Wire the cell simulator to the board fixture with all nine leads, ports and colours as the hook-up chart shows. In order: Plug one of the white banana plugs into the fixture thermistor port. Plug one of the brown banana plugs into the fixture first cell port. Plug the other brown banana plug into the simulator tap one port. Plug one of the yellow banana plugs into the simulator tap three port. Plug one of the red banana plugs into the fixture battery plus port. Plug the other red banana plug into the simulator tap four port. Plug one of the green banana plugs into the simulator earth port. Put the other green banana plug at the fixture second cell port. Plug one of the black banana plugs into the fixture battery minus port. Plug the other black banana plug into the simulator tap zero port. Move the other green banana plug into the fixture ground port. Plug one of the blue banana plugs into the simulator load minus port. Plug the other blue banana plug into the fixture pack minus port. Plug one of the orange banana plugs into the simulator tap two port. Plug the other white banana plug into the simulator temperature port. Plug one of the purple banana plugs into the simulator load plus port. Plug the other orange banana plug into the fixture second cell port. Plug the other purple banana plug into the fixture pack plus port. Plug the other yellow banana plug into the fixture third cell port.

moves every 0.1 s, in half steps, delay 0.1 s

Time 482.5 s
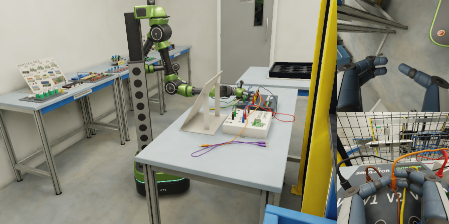C521 R633640657586514450451495413004t500489628i512510630m488512631e499629708 L521674828555584504417555496021t500520630i512482631m488482631e419611823

R487474506t500491501i500508500m500507500
R479446512t500492502i500508501m500507501
R468414519492498499500t500494501i500504500
R464394524479494499500t500498500i500501500m500503500
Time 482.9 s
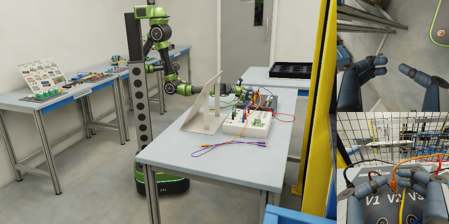C521 R631635658586514451451495413020t500481630i512518631m488518631e498629708 L521674828555584504417555496021t500520630i512482631m488482631e419611823

R468390525460488499500t500501500
R478396526443482500500
R487410532433478498500m500499500
R492420537427474498500m500498500
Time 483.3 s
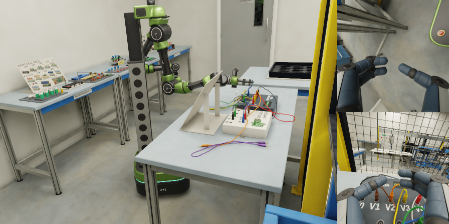C521 R627616663589502455457474414022t500480630i512519630m488520631e494630710 L521674828555583503417555495021t500520630i512482631m488482631e419611823

R492430544423472497500
R492436548422470495500
R491446552422468495500
R492452554424466493500
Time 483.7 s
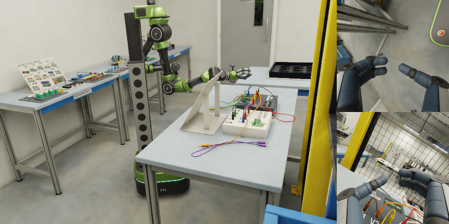C521 R626604671595483475470437428020t500481630i512518630m488518630e494630710 L521674828555584503417555496021t500520630i512482631m488482631e419611823

R493462557424466493500
R495468559424464493500
R494476561425464491500
R494480561425462491500
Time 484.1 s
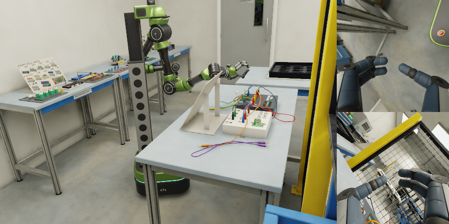C521 R625597681597474505479412458020t500481630i512518630m488518630e496629709 L521674828555584504417555496021t500520630i512482631m488482631e419611823

R494488561425462489500
R497492560425460489500
R497498560425458489500
R497502560427458492500
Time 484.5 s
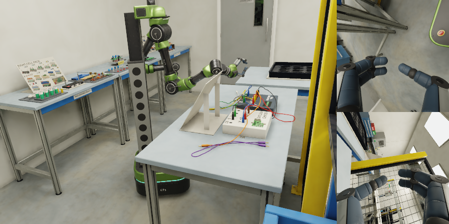C521 R624595693590478538478403496020t500481630i512518630m488518630e500629707 L521674828555584503417555496021t500520630i512482631m488482631e419611823

R497506560427458490500
R497510558427456490500
R497514558427454490500
R497518558429454491500
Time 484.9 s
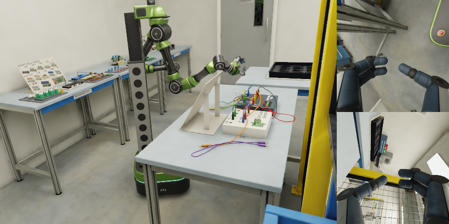C521 R623597704576496565469410531020t500481630i512518630m488518630e507627704 L521674828555584504417555496021t500520630i512482631m488482631e419611823

R498522556429454491500
R498524556431452491500
R498528556430452493500
R498532556430452493500
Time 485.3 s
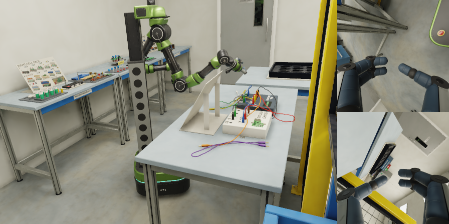C521 R623602714555524580452431554020t500481630i512518630m488518630e515624703 L521674828555584504417555496021t500520630i512482631m488482631e419611823

R498534554430450493500
R498538554432450494500
R498542554432448494500
R498548554434448495500
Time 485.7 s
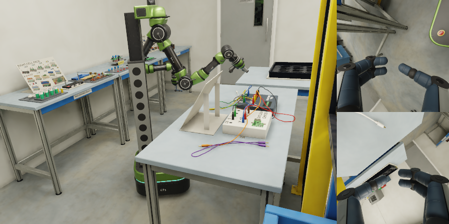C521 R622609723533555577432457560020t500481630i512518630m488518630e522622706 L521674828555584504417555496021t500520630i512482631m488482631e419611823

R499552552434448495500
R498556550434448496500
R498562550436448497500
R497568547437448500500
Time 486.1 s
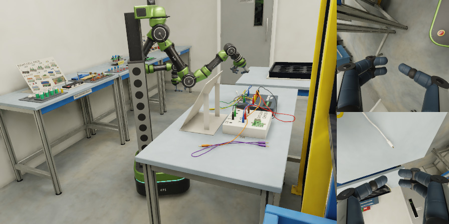C521 R622620732513581557414481547020t500481630i512518630m488518630e528620712 L521674828555584504417555495021t500520630i512482631m488482631e419611823

R498578544439450500500
R497584541441450501500
R497586533447456501500
R497582527456462500500
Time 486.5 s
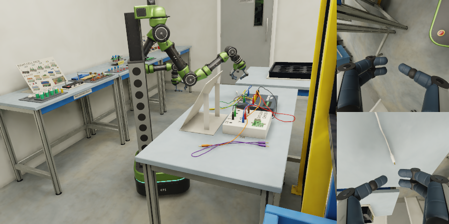C521 R621634739500597525403494523020t500481630i512518630m488518630e529619719 L521674828555584504417555495021t500520630i512482631m488482631e419611823

R499572516468472500500
R499558510479482499500
R499536504
R497518501
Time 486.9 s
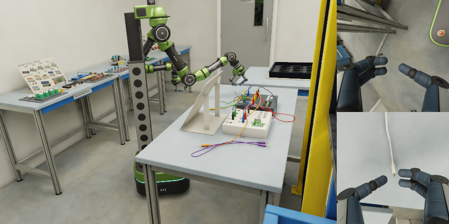C521 R621646741497600506400496508020t500481630i512518630m488518630e526620723 L521674828555584503417555495021t500520630i512482631m488482631e419611823

hold
hold
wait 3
R498500499
R499502497
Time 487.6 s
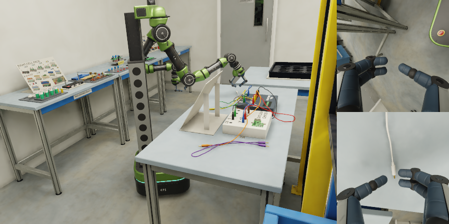C521 R621648741497600506400497508020t500481630i512518630m488518630e526620724 L521674828555584503417555495021t500520630i512482631m488482631e419611823

hold
hold
R498498499
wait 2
R497520503i500499500
R496542507500498500500
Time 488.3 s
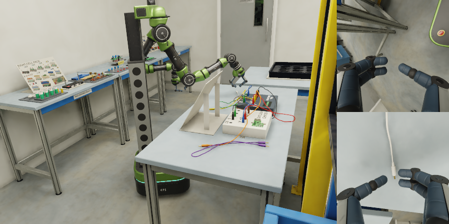C521 R621648741497600506400497508020t500481630i512518630m488518630e525620723 L521674828555584503417555495021t500520630i512482631m488482631e419611823

R495554509
R497548509500496500500
R498540506
R497532503
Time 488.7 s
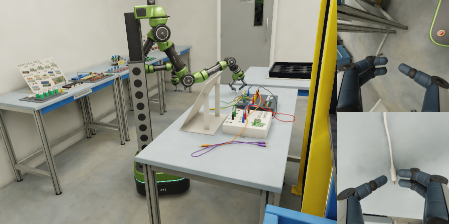C521 R621656742497600506400496507020t500481630i512518630m488518630e523621723 L521674828555584503417555495021t500520630i512482631m488482631e419611823

R497526501
R498520499
R498512499
Rt500500501
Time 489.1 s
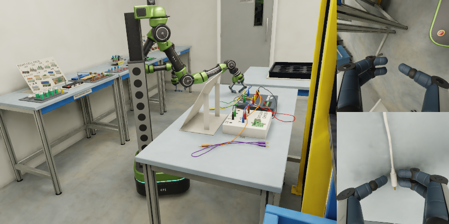C521 R621660743497600506400497506019t500482629i512518630m488518630e522622723 L521674828555584503417555495021t500520630i512482631m488482631e419611823

hold
Rt500499502
hold
Rt500502502i500496500m500496500
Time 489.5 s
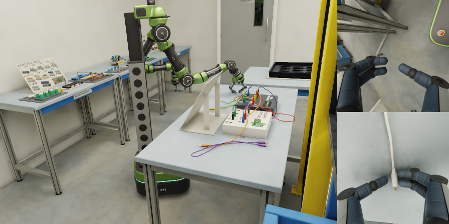C521 R621660743498600506400497506018t500483628i512518630m488518630e522622723 L521674828555584503417555495021t500520630i512482631m488482631e419611823

Rt500503501i500495500m500495500
Rt500503501m500495500
Rt500503501i500495500m500495500
Rt500503501i500495500m500495500
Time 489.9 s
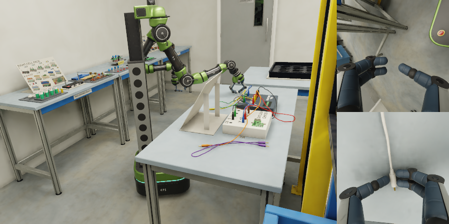C521 R621660743498600506400497506010t500486628i512513630m488513631e522622723 L521674828555584503417555495021t500520630i512482631m488482631e419611823

Rt500498502i500495500m500499500
Rt500501500i500499499m500498499
Rt500504498i500497498m500496497
Rt500507496i500496497m500494496
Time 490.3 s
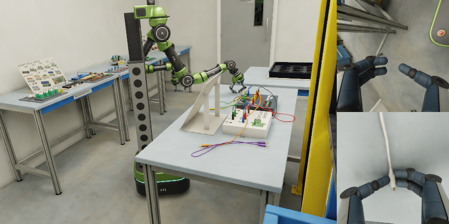C521 R621660743498600506400497506008t500487628i512511630m488512631e522622723 L521674828555583503417555495021t500520630i512482631m488482631e419611823

Ri500495497
hold
hold
R495492496
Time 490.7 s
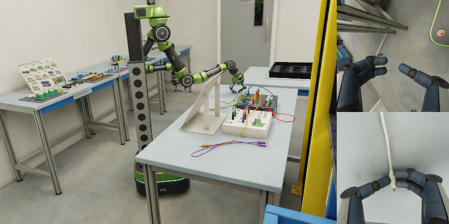C521 R621661743497600506400497506006t500488626i512511629m488511630e522622723 L521674828555584503417555495021t500520630i512482631m488482631e419611823

R496478494
R497462490
R497450484500502500500
R496448475505508497500
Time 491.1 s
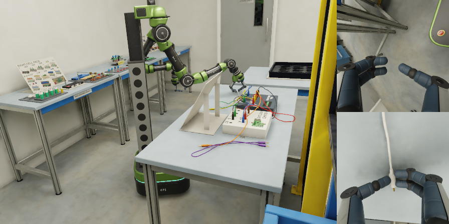C521 R621657742497600506400496506006t500488627i512511630m488511630e523622723 L521674828555584503417555495021t500520630i512482631m488482631e419611823

R494454466511516498500
R494460456525532496500
R495462447536546493500
R494460443546558490500
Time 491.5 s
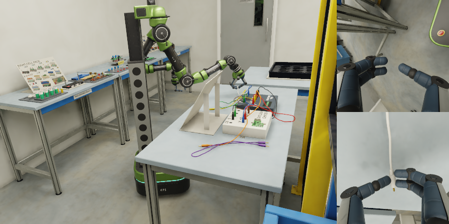C521 R620649736500599515402497518006t500488627i512511630m488511630e522622721 L521674828555584503417555495021t500520630i512482631m488482631e419611823

R492458442548562489500
R490456444553562488500
R489456446553562488500
R488458447554562489500
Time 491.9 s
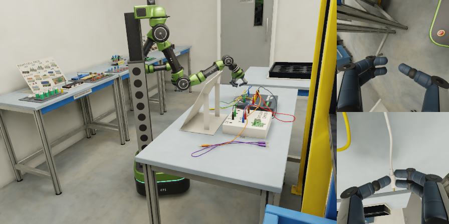C521 R620642727517590540414493551006t500488627i512511630m488511630e517624715 L521674828555584503417555495021t500520630i512482631m488482631e419611823

R487460451556560491500
R488462456558558492500
R486464459558556492500
R487466464560556491500
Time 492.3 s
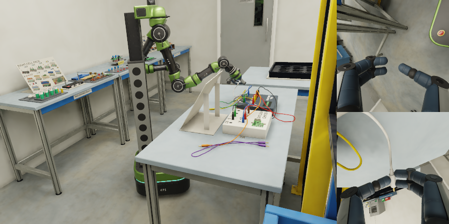C521 R618635719539571558436476573006t500488627i512511630m488511630e509627712 L521674828555584503417555495021t500520630i512482631m488482631e419611823

R487468464562554491500
R487470464564554492500
R487474464563552494500
R488478466565550495500
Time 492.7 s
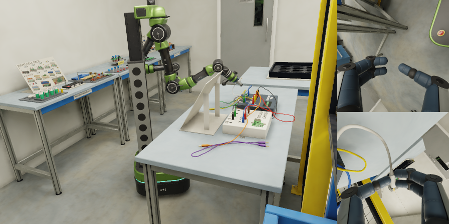C521 R617629713563546563460450576006t500488627i512511630m488511630e500629711 L521674828555584503417555495021t500520630i512482631m488482631e419611823

R488480466565548495500
R489480465568548493500
R489480463568546493500
R490484461570546494500
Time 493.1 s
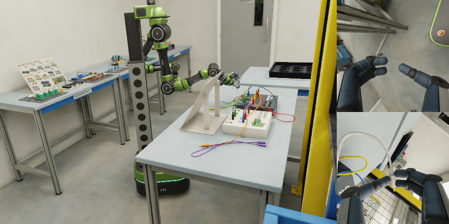C521 R616625706581520555478423560006t500488627i512511630m488511630e491630713 L521674828555584503417555495021t500520630i512482631m488482631e419611823

R491486459571544495500
R489488456571542495500
R490490454571542495500
R491490453571540495500
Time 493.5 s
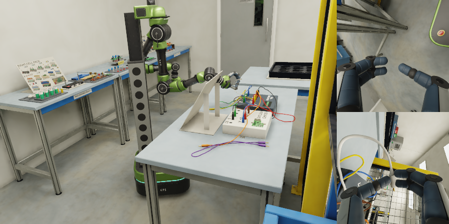C521 R615622699594497535487405527006t500488627i512511630m488511630e484631715 L521674828555584503417555495021t500520630i512482631m488482631e419611823

R491490451572540493500
R491492446573538491500
R491494446573538491500
R491494446575536492500
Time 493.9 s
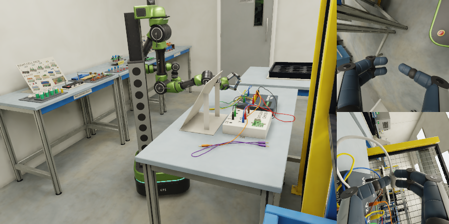C521 R613620689598484508485402487006t500488627i512511630m488511630e480630717 L521674828555584503417555495021t500520630i512482631m488482631e419611823

R493494447575534490500
R493496445576532488500
R495496446574530487500
R495496446575528485500
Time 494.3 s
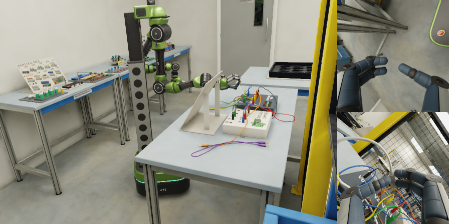C521 R612619679596481479473418449006t500488627i512511630m488511630e477630718 L521674828555584503417555495021t500520630i512482631m488482631e419611823

R496496448577528486500
R498496449577526484500
R500496451578524482500
R498498455576522481500
